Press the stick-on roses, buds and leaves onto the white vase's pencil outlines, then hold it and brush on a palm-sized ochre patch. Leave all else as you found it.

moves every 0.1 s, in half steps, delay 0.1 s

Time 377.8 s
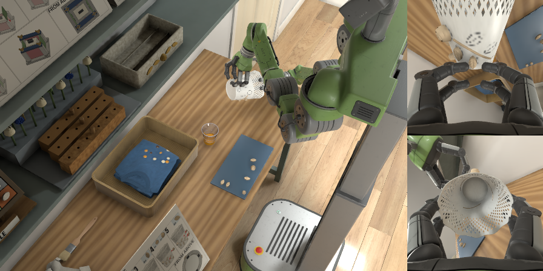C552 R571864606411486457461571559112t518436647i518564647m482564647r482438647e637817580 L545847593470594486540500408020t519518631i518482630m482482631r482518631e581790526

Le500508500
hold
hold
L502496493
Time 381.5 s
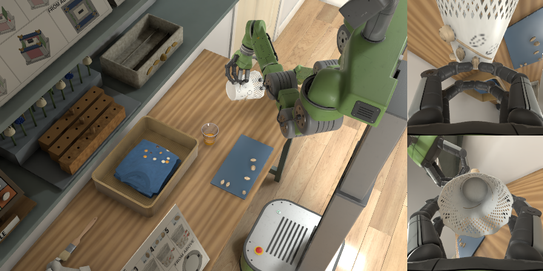C552 R571864607411486457461571559112t518436647i518564647m482564647r482438647e637817580 L545846594471594481545496411008t519512631i518488631m482494629r482506629e580787530

L502490496
L500486497
L500486497i500508495m500504498r500496498
Lm500503498r500497498
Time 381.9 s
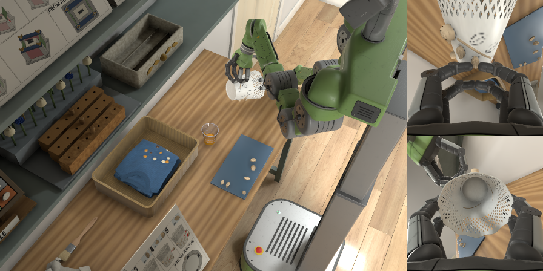C552 R571864607411486457461571559112t518436647i518564647m482564647r482438647e637817580 L545845594471594481545496411008t519512631i518488631m482494629r482506630e580786530

hold
Li500508496
hold
hold
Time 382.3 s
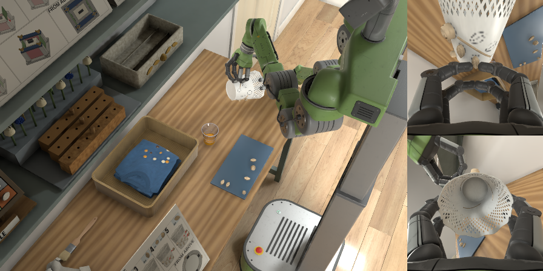C552 R571864607411486457461571559112t518436647i518564647m482564647r482438647e637817580 L545844594471594481545496411008t519512631i518488631m482494629r482506629e580786530

L500502497504510502500
L497508497507518502500
L499512496507514502500
L499508496
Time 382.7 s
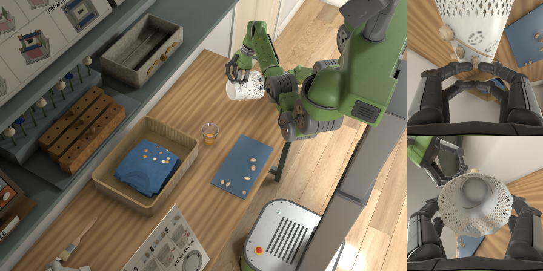C552 R571864607411486457461571559112t518436647i518564647m482564647r482438647e637817580 L544845594469594486539499408008t519512631i518488631m482494629r482506629e581789528

hold
hold
hold
hold
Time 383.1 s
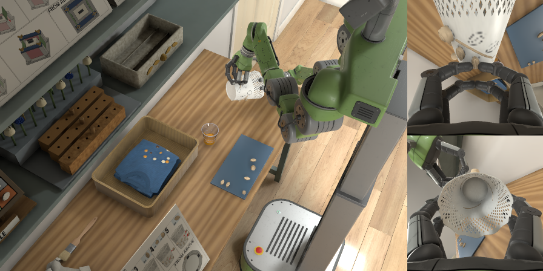C552 R571864606411486457461571559112t518436647i518564647m482564647r482438647e637817580 L544846594469594487538500407008t519512631i518488631m482494629r482506629e581791527

L502498496t500497498i500506497
Lt500499499i500502499m500501499r500499499
Lt500501500i500499500m500499500r500501500
L502496496t500502500i500498500m500499500r500501500
L500490497t500502500i500497500m500498500r500502500
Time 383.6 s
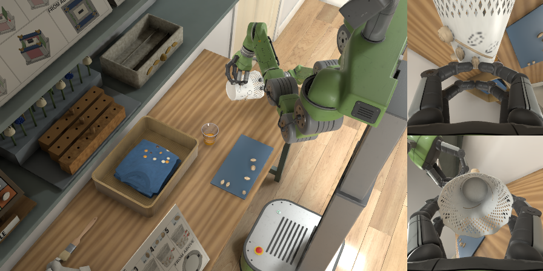C552 R571864606411486457461571559112t518436647i518564647m482564647r482438647e637817580 L544846594469594487538500407008t519512631i518488631m482493629r482507630e581791527

L499486493t500504500i500496500m500494500r500506500
L503488485t500505500i500494500m500490501r500509501
L505496475i500496500r500509501
L506502479
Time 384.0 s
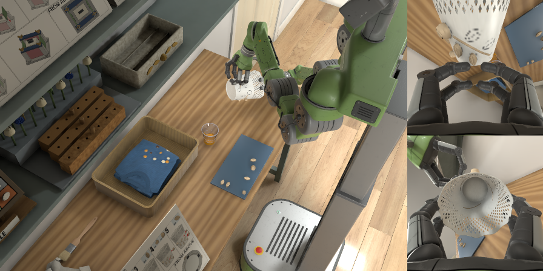C552 R571864607411486457461571559112t518436647i518564647m482564647r482438647e637817580 L544845593469594487538500407018t519517631i518483631m482486630r482514630e581791525

L504506489i500499499
L502506496m500499500
L500508497
Lt499500499
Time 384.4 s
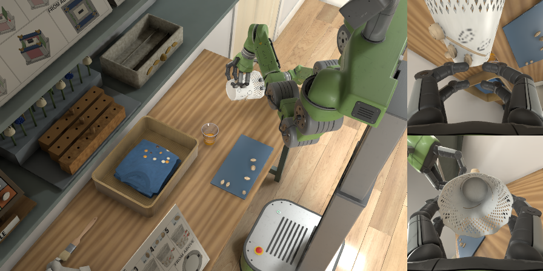C552 R571864606411486457461571559112t518436647i518564647m482564647r482438647e637817580 L545846591469594487538500407021t519518631i518482630m482482631r482518631e581792523

Li500500501
L500492497
L500488500
L500490506
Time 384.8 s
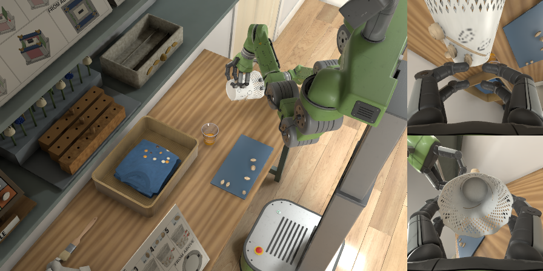C552 R571864607411486457461571559112t518436647i518564647m482564647r482438647e637817580 L545846591469594487538500407021t518518630i518482631m482482631r482518631e581792523

L499498511
L499506508
L500508503
L502506496
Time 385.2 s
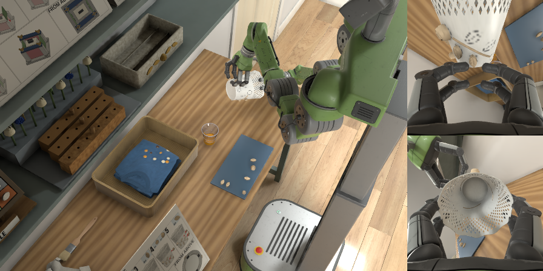C552 R571864607411486457461571559112t518436647i518564647m482564647r482438647e637817580 L544846593469594487538500407021t518518630i518482631m482482631r482518631e581791526

hold
hold
hold
hold
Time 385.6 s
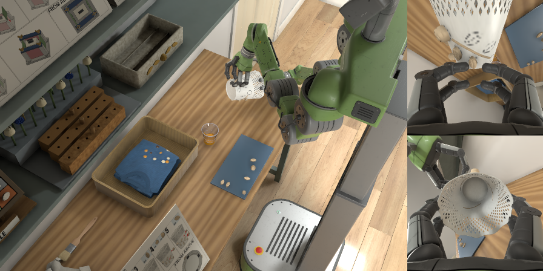C552 R571864606411486457461571559112t518436647i518564647m482564647r482438647e637817580 L545846593469594487538500407021t518518630i518482631m482482631r482518631e581791525

L502498496
L502498493
hold
L502498493
hold
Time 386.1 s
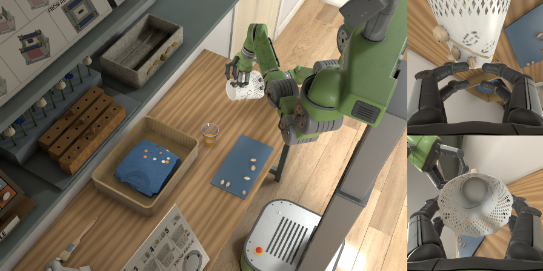C552 R571864607411486457461571559112t518436647i518564647m482564647r482438647e637817580 L545847593469594487538500407021t518518630i518482631m482482631r482518631e581792525

hold
hold
L500494500
L498490504
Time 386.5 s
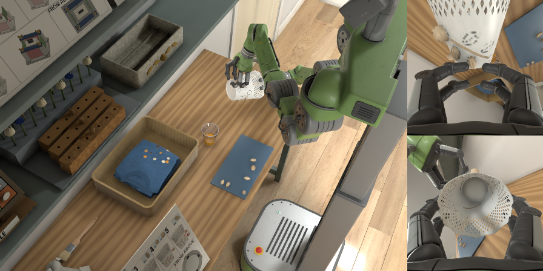C552 R571864606411486457461571559112t518436647i518564647m482564647r482438647e637817580 L545846593469594487538500407021t518518630i518482631m482482631r482518631e581791525

L490488513
L484492521
L489498518
L495504507
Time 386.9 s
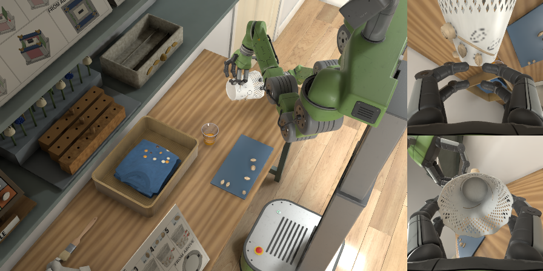C552 R571864606411486457461571559112t518436647i518564647m482564647r482438647e637817580 L543845596469594487538500408021t518518630i518482631m482482631r482518631e580789528

L500506497
L500506494
Le498508504
hold
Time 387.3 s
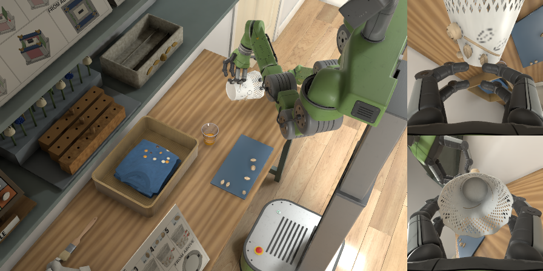C552 R571864607411486457461571559112t518436647i518564647m482564647r482438647e637817580 L542846597469594487538500407021t518518630i518482631m482482631r482518631e579789529

L502494496t501500501
L503488495500500500500
L508490488
L513498481
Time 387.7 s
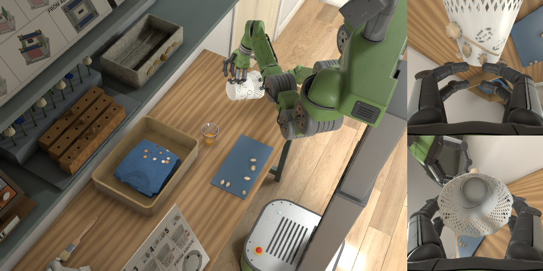C552 R571864607411486457461571559112t518436647i518564647m482564647r482438647e637817580 L542845596469594487538500407021t519518631i518482631m482482631r482518631e580789528

L510506484
L505508490
L500506497
hold
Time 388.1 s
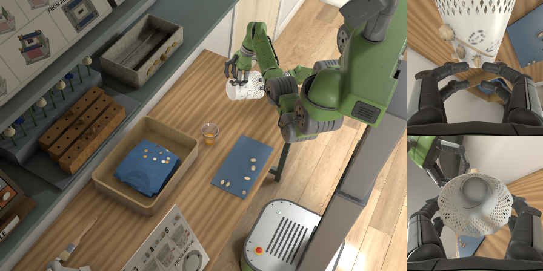C552 R571864606411486457461571559112t518436647i518564647m482564647r482438647e637817580 L544846594469594487538500407021t519518631i518482631m482482631r482518631e581791527

hold
hold
L502498496
hold
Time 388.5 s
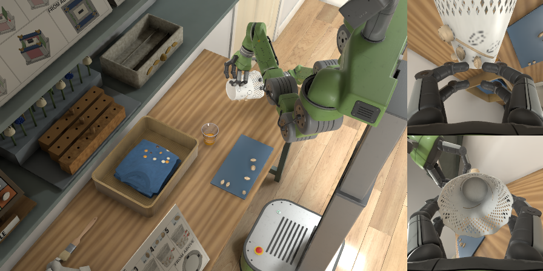C552 R571864607411486457461571559112t518436647i518564647m482564647r482438647e637817580 L544847595469594487538500407021t519518631i518482631m482482631r482518631e580791527

hold
hold
L500498500
L500498503
L500496503
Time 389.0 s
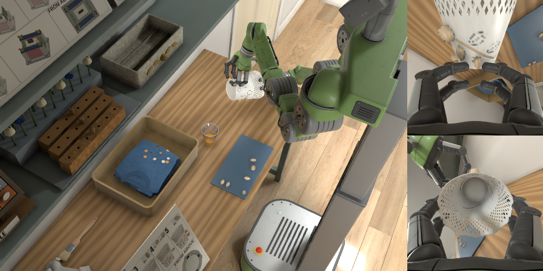C552 R571864606411486457461571559112t518436647i518564647m482564647r482438647e637817580 L544847595469594487538500407021t519518631i518482631m482482631r482518631e580790528

hold
hold
hold
hold
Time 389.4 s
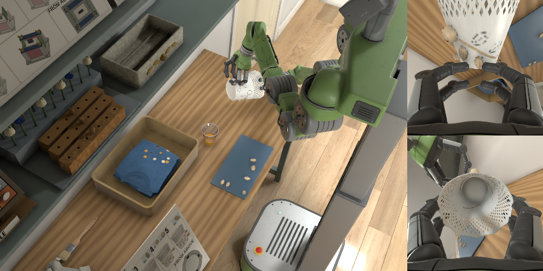C552 R571864607411486457461571559112t518436647i518564647m482564647r482438647e637817580 L544846595469594487538500407021t519518631i518482631m482482631r482518631e580790528

L502494493
L504490489
L506490476
L510492468
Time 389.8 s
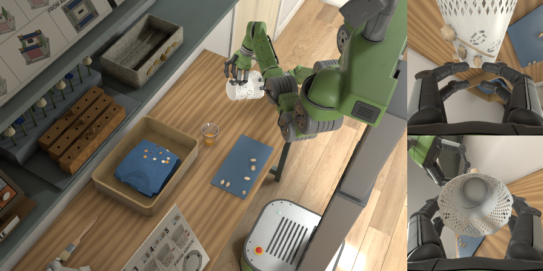C552 R571864607411486457461571559112t518436647i518564647m482564647r482438647e637817580 L544845594469594487538500407021t519518631i518482631m482482631r482518631e581790526

L508498472
L504502486
L502506496
L500508500
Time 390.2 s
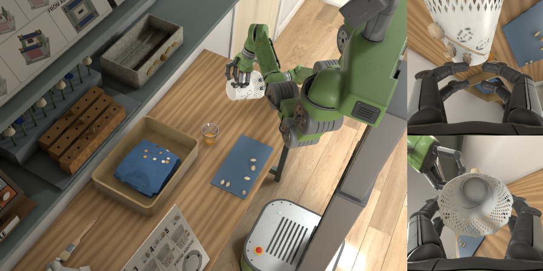C552 R571864606411486457461571559112t518436647i518564647m482564647r482438647e637817580 L545845590469594487538500407020t519518631i518482631m482482631r482518631e581792523

hold
hold
L502494496i500498501
L500490497
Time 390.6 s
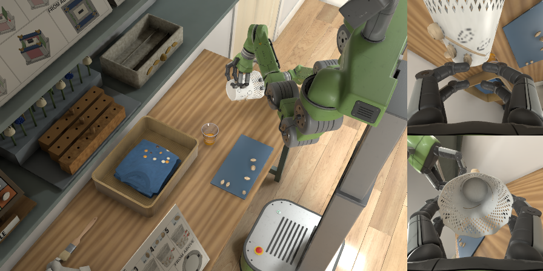C552 R571864607411487457461571559112t518436647i518564647m482564647r482438647e637817580 L545846591469594487538500407019t519518631i518483630m482482631r482518631e581792523

L498492507
L497496515
L498504513
L500508503
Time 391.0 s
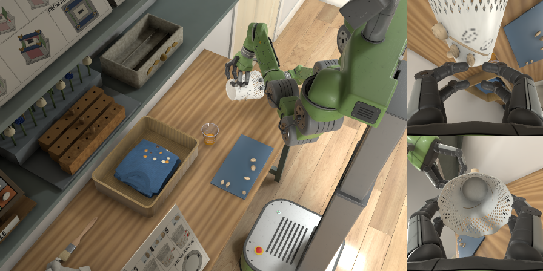C552 R571864606411486457461571559112t518436647i518564647m482564647r482438647e637817580 L544845593469594487538500407021t519518631i518482631m482482631r482518631e581791525

L502508496
hold
hold
hold
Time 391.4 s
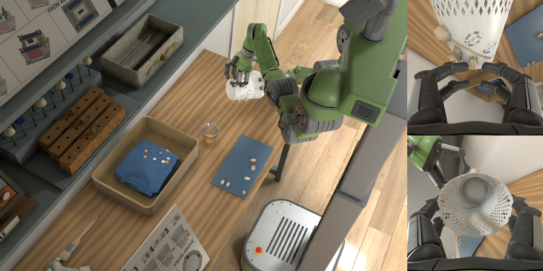C552 R571864606411486457461571559112t518436647i518564647m482564647r482438647e637817580 L544847593469594487538500407021t519518631i518482631m482482631r482518631e581791526

hold
L500498494
L502496490
hold
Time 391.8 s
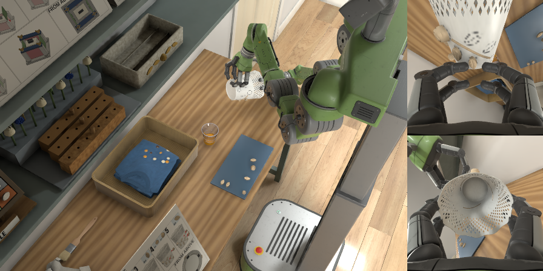C552 R571864607411486457461571559112t518436647i518564647m482564647r482438647e637817580 L544847593469594487538500407021t519518631i518482631m482482631r482518631e581791525

hold
L502496496
hold
hold
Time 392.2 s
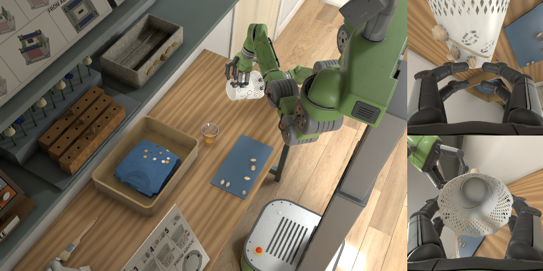C552 R571864606411486457461571559112t518436647i518564647m482564647r482438647e637817580 L545846592469594487538500407021t519518631i518482631m482482631r482518631e581791525

hold
L499494498
L497490503
L492488515
L488492523
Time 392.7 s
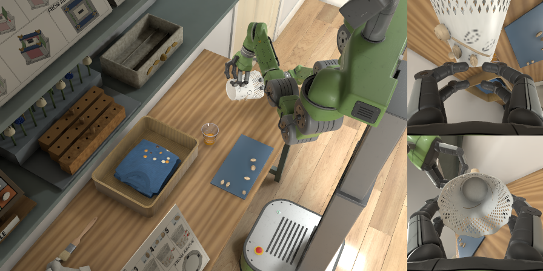C552 R571864606411486457461571559112t518436647i518564647m482564647r482438647e637817580 L544845594469594487538500407021t519518631i518482631m482482631r482518631e581790527

L490498516
L497504505
L500508497
L502506496
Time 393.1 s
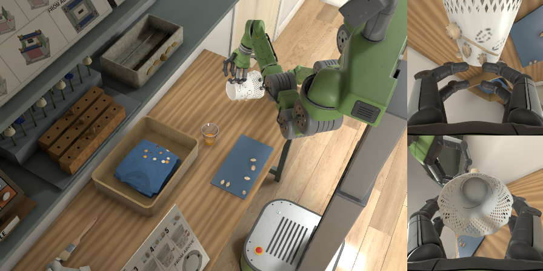C552 R571864607411486457461571559112t518436647i518564647m482564647r482438647e637817580 L542846597469594487538499407021t519518631i518482631m482482631r482518631e580788529

hold
hold
L502496496t499500500
L503490495
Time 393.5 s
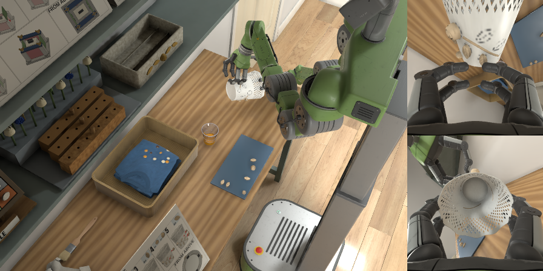C552 R571864607410487458461571559112t518436647i518564647m482564647r482438647e637817580 L543846597469594487538500407021t519518630i518482631m482482631r482518631e580789529

L507492486500500500500
L510496481
L509506482
L505508490
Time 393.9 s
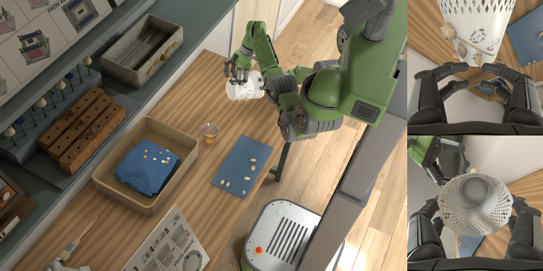C552 R571864607411486457461571559112t518436647i518564647m482564647r482438647e637817580 L544845595469594487538500407021t518518630i518482631m482482631r482518631e580789527

L503506497
L502502499
hold
L500500497
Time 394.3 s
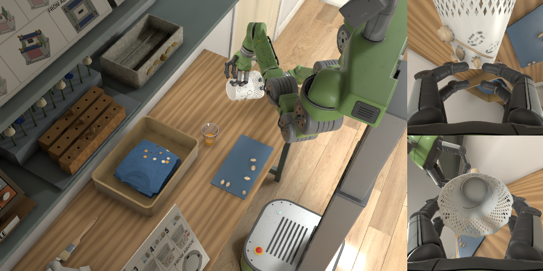C552 R571864607411486457461571559112t518436647i518564647m482564647r482438647e637817580 L544847594469594487538500407021t518518630i518482631m482482631r482518631e581790527

hold
hold
L500498500
L498496504
hold
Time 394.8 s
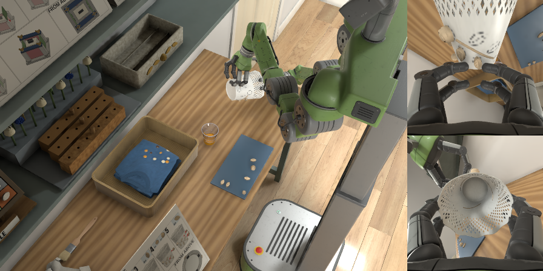C552 R571864606411486457461571559112t518436647i518564647m482564647r482438647e637817580 L544847595469594487538500407021t518518630i518482631m482482631r482518631e580790527

hold
L500500497
L500498497
hold
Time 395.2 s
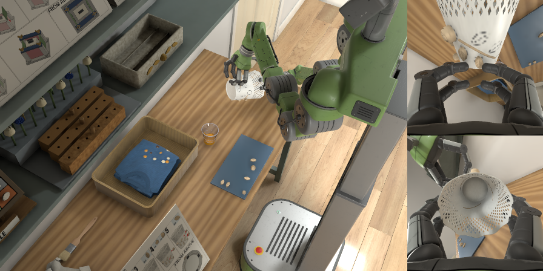C552 R571864607411486457461571559112t518436647i518564647m482564647r482438647e637817580 L543847596469594487538500407021t518518630i518482631m482482631r482518631e580789528

hold
hold
L503494495
L504490492
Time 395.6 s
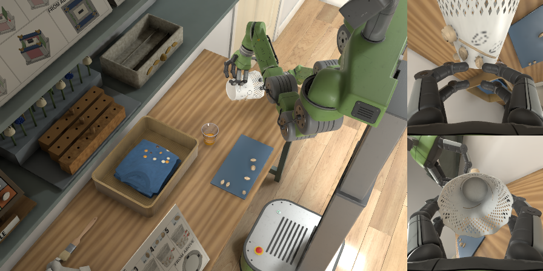C552 R571864607411486457461571559112t518436647i518564647m482564647r482438647e637817580 L544846595469594487538500407021t518518630i518482631m482482631r482518631e580789528

L497488497
L493492504
L494498505
L498504501
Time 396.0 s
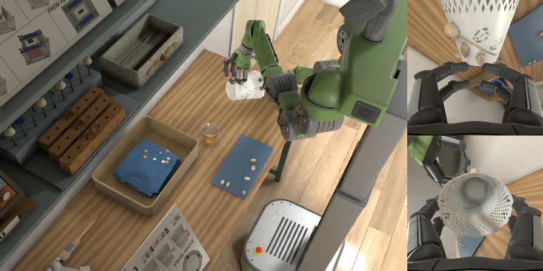C552 R571864606411486457461571559112t518436647i518564647m482564647r482438647e637817580 L543845596469594487538500407021t518518630i518482631m482482631r482518631e580788528

L500508497
L502506496
L502504496
L502500496
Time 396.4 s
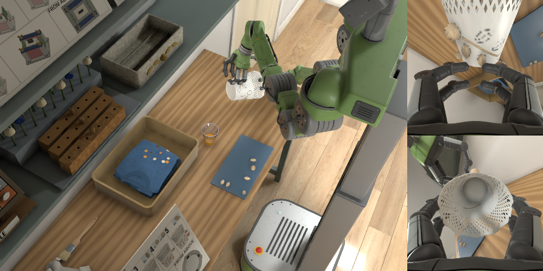C552 R571864607411486457461571559112t518436647i518564647m482564647r482438647e637817580 L543846596469594487538500407021t518518630i518482631m482482631r482518631e580789529

L502494496t501500501
L503490495
L505492490
L508498488
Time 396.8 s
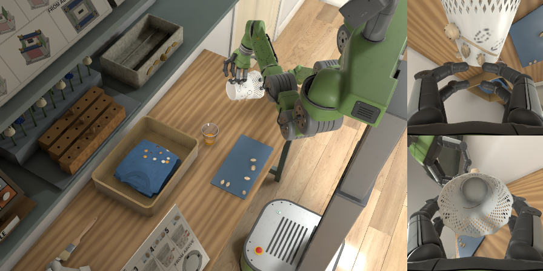C552 R571864607411486457461571559112t518436647i518564647m482564647r482438647e637817580 L543845596469594487538500407021t519518631i518482631m482482631r482518631e580789528

L507504489
L505508493
L502506496
hold
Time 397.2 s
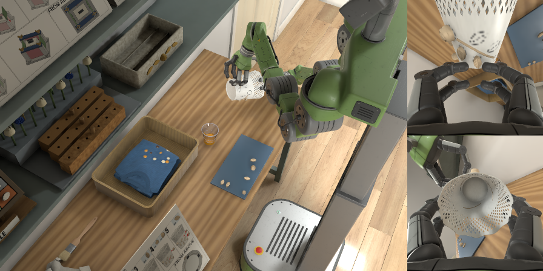C552 R571864606411486457461571559112t518436647i518564647m482564647r482438647e637817580 L544847595469594487538500407021t519518631i518482631m482482631r482518631e580790527

hold
L500498500
L500500503
L500498503
L500498500
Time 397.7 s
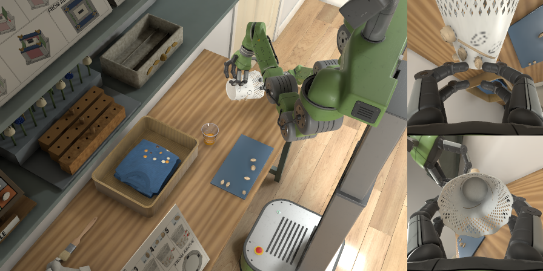C552 R571864607411486457461571559112t518436647i518564647m482564647r482438647e637817580 L544847595469594487538500407021t519518631i518482631m482482631r482518631e580789528

hold
Lt499499499
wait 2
L502498499
Lt500499500
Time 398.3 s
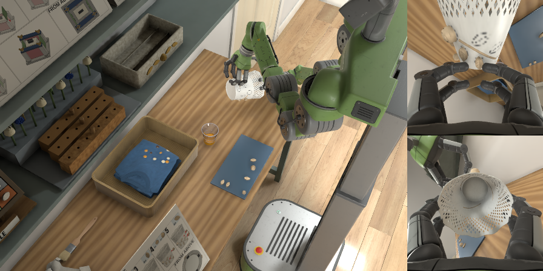C552 R571864607410486458461571559112t518436647i518564647m482564647r482438647e637817580 L543847596469594487538500407021t518519631i518482631m482482631r482518631e580789528

hold
L500498497t500498500
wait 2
L500500494
L504500492t501498499
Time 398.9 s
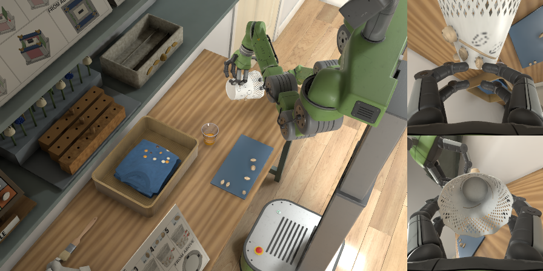C552 R571864607410486458462571559112t518436647i518564647m482564647r482438647e637817580 L543847596469594487538500407021t518518631i518482631m482482631r482518631e580789528

hold
hold
L500498500
L498498501
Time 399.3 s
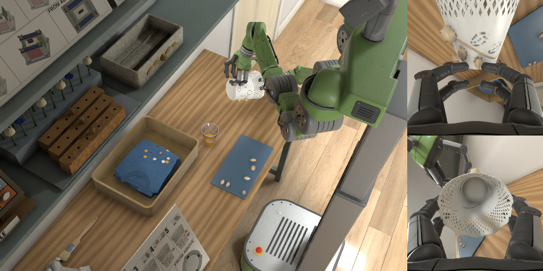C552 R571864607410486458461571559112t518436647i518564647m482564647r482438647e637817580 L544847596469594487538500407020t519517630i518482631m482482631r482518631e580789528

hold
hold
hold
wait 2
L503500495t499505500i500495500m500494500r500506500
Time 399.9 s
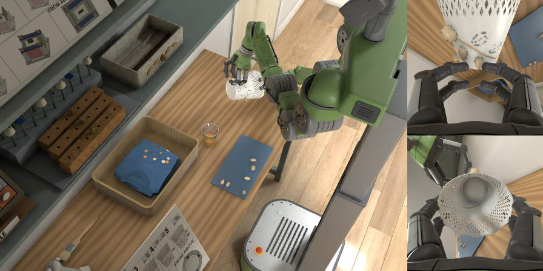C552 R571864607410486458462571559112t518436647i518564647m482564647r482438647e637817580 L543847596469594487538500407021t519518631i518482631m482482631r482518631e580789528

L504498492t499507500
L504492492t499507500
L501482492502498499500t500503500i500498500
L499474483502490499500m500499500
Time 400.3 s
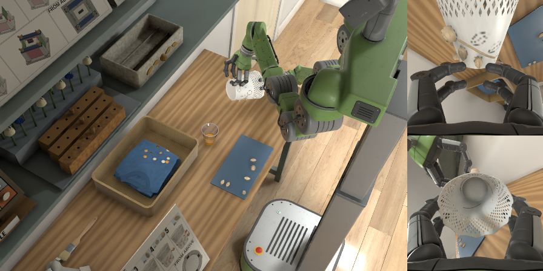C552 R571864606411486457461571559112t518436647i518564647m482564647r482438647e637817580 L544845595469594487538500408033t518525631i518477631m482477631r482524631e580789527

L497474469502476499500t501499500
L496490440503452500500e494506474
L496514412503432500500t500499500
L497534395504424499500
